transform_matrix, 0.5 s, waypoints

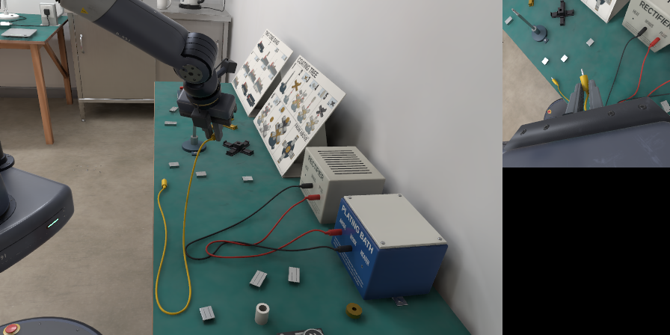R 410 348 223, -5 50 -87, 100 8 -1, 13. Base. Camera 767 -403 604, -29 83 -48, 92 37 9
matrix: -0.068 0.997 -0.047 0.410 0.862 0.082 0.499 0.348 0.502 -0.007 -0.865 0.223; gripper: 0.013
base: 0.000 0.000 0.000

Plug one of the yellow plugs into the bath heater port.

matrix: 0.311 0.935 0.170 0.570 0.810 -0.355 0.467 0.266 0.497 -0.007 -0.868 0.273; gripper: 0.000
